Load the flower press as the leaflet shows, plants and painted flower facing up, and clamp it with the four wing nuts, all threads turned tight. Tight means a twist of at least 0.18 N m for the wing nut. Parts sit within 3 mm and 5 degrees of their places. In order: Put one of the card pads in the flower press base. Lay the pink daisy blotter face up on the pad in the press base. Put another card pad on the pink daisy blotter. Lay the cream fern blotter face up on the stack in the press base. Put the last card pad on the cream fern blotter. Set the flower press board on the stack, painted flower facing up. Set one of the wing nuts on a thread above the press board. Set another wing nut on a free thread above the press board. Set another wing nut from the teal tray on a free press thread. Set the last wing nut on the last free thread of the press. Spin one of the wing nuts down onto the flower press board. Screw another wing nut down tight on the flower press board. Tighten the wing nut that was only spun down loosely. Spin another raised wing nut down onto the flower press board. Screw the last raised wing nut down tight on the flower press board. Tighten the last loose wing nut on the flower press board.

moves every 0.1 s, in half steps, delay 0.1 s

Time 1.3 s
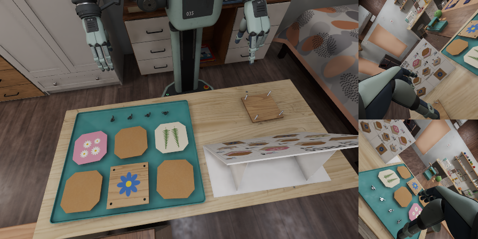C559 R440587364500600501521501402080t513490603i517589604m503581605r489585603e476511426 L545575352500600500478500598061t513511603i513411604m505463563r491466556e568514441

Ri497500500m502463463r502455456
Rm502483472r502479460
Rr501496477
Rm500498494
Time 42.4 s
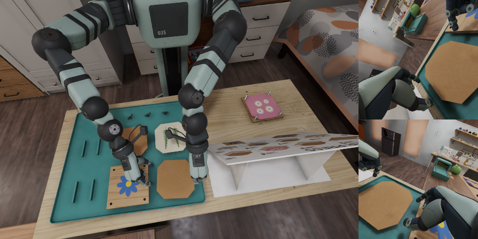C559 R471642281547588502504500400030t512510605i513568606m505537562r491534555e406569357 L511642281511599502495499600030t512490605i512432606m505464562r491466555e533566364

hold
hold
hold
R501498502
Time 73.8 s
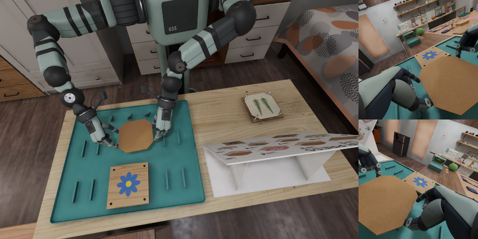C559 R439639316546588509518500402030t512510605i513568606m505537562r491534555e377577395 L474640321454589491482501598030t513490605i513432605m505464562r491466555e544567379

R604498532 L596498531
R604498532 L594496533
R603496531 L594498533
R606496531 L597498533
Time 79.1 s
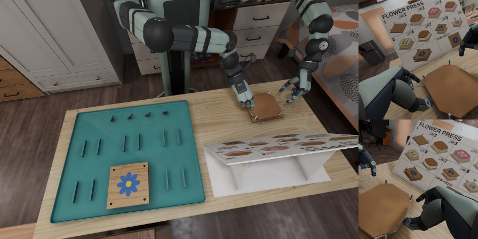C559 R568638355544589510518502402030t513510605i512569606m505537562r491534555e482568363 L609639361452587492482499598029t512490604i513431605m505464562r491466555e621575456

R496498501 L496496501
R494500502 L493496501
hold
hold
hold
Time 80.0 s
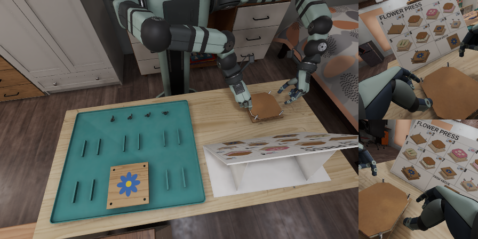C559 R564638353544589508516501401030t513510605i512569606m505537562r491534555e477568362 L604639358451587493484499599029t512490604i513431605m505464562r491466555e619575451

B510467458
B507478472
R510496513
hold
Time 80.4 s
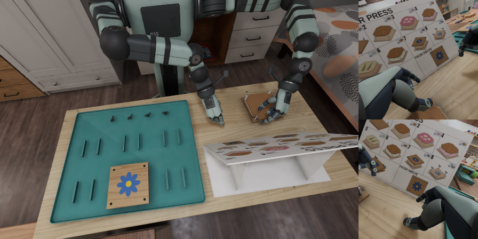C559 R536638336546589504504502400030t513510605i512569606m505537562r491534555e454568357 L577638336452588500496498600029t512490604i513431605m505464562r491466555e606575430

hold
hold
hold
hold
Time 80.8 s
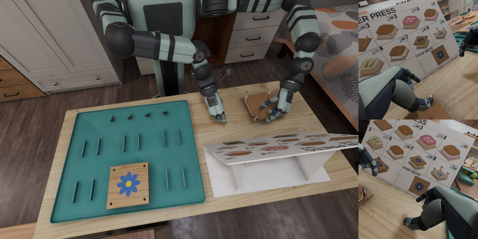C559 R540638338545589503505501400030t513510605i512569606m505537562r491534555e455568357 L581639339451587499495499600029t512490604i513431605m505464562r491466555e606575430

hold
hold
hold
hold
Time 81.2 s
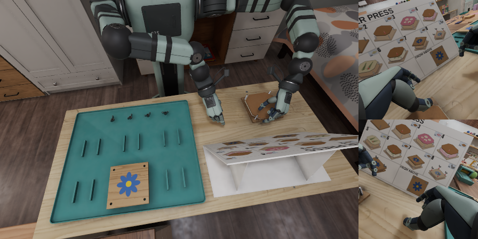C559 R538638337545589504504502400030t513510605i512569606m505537562r491534555e455568357 L579639338452587499496499600029t512490604i513431605m505464562r491466555e606575430

R465498494 L465498494
R433500486500498500500 L433498486
R411500478 L411498484500498500500
R399500475499498498500 L401500481499496498500
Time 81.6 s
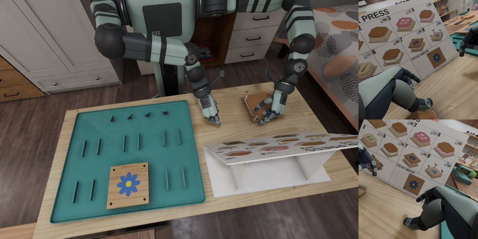C559 R532638336545589504505502400030t513510605i512569606m505537562r491534555e448567355 L573639336451587499496499600029t512490604i513431605m505464562r491466555e605574427

R397502476e394500485 L398500481
R399502478500498500500 L398500481500498500500
R397502476500496500500 L397500479500498500500
R397500476 L397500479
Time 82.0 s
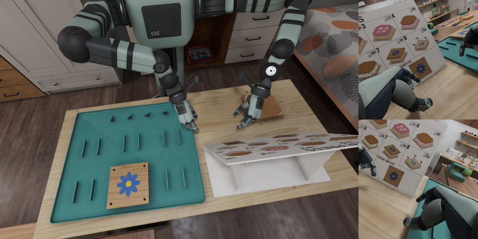C559 R509639330546589504506501400030t513510605i512569606m505537562r491534555e425566352 L550639332452588498493499600029t512490604i513431605m505464562r491466555e602569415

R395500476500498500500e388508519 L396500481500498500500
R396500475500498500500 L397498479500496500500
R396502472500498500500 L397498476e443488415
R401500468499498498500 L404500472497498500500e440498420
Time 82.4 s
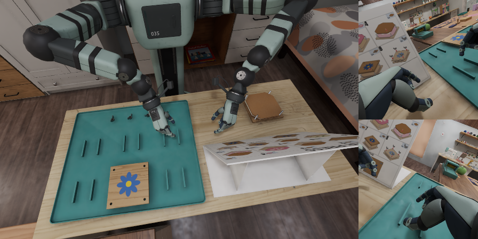C559 R487639324546589505508501400030t513510605i512569606m505537562r491534555e400566356 L528639327452588497492498600029t512490604i513431605m505464562r491466555e593563397

R408500455499496498500 L411500458
R416500442 L415500444499498498500
R424500430 L425500434
R429500423500498500500 L432500426500498500500
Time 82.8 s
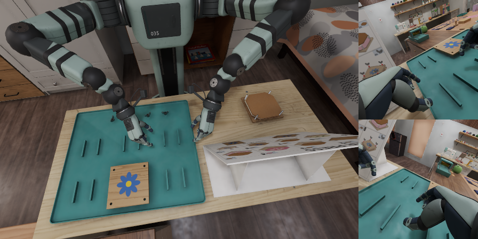C559 R466639314546588505510500401030t513510605i512569606m505537562r491534555e383568365 L507640317453588496490500600029t512490604i513431605m505464562r491466555e577562380

R431500422 L435500424
R434500422 L435500424498498501500
R435498424497498500500e507518492 L435498427
R434498422 L435498427499498498500
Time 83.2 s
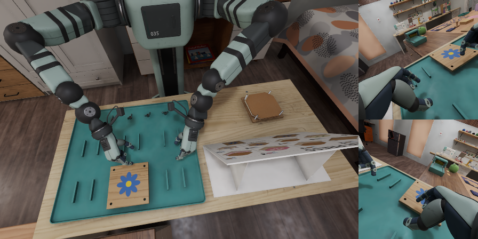C559 R451640297546588506511501401030t513510605i512569606m505537562r491534555e381570367 L492640300453588495489499599029t512490604i513431605m505464562r491466555e559564368

R432500424 L435500424499496498500
R437500427 L439500426
R449502438498498501500 L450504440
R463504456 L464508457
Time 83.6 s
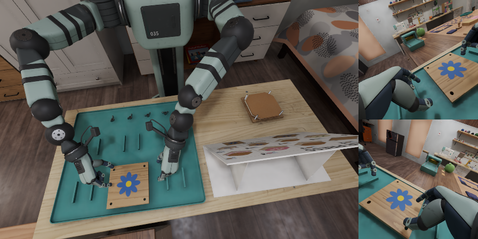C559 R436640279547588506512500401030t513510605i512569606m505537562r491534555e385573363 L477640283454588495488499599029t512490604i513431605m505464562r491466555e536571362

R480502478 L483504478
hold
hold
hold
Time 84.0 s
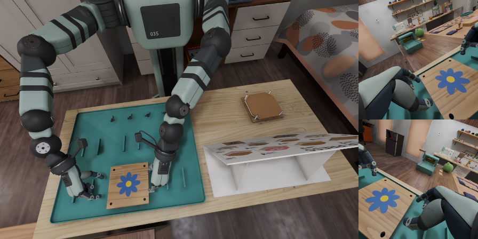C559 R430641272547588506514500401030t513510605i512569606m505537562r491534555e389575360 L471642276454588495488500599029t512490604i513431605m505464562r491466555e525576362

hold
hold
R504498502 L502500503
R504498502 L505500503
hold
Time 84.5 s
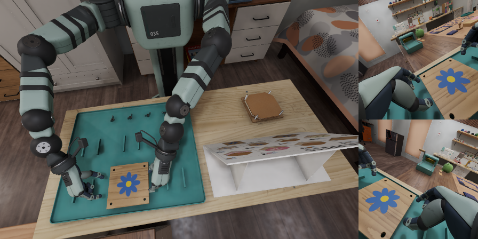C559 R430641272546588506513499401030t513510605i512569606m505537562r491534555e389575360 L472642276454588494487500599029t512490604i513431605m505464562r491466555e526576362

R502498503
hold
hold
R501518504502500499500 L505514506
R501536507503502500500 L506530508500498500500
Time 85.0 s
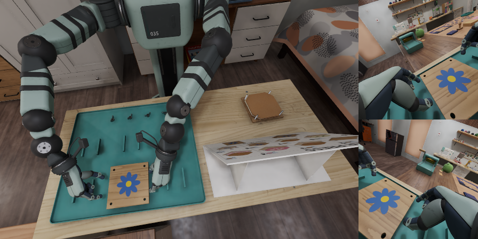C559 R431641272546588506513499401030t513510605i512569606m505537562r491534555e389575360 L472642276454588494487500599029t512490604i513431605m505464562r491466555e526576362

R501540507 L505536506
R502530503 L501528504
R502516503 L501514504
L501504504
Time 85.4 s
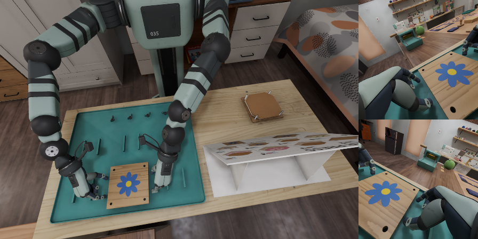C559 R431649273546588507512501401030t513510605i512569606m505537562r491534555e391579359 L472649277454588494487500599029t512490604i513431605m505464562r491466555e525580362

R507498505 L497498502
R511498504 L491498502
R514498504 L490498503
R512498503 L492498503
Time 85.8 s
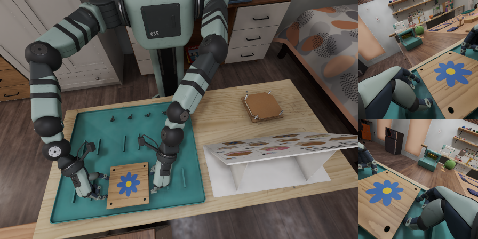C559 R432650273546588507512501401030t513510605i512569606m505537562r491534555e391580359 L471650277454588494487500599029t512490604i513431605m505464562r491466555e523581362

R508496504
R507492505 L498494504t501500501
R505476503 L498476504
R505456503i501500500 L498454504t502501501
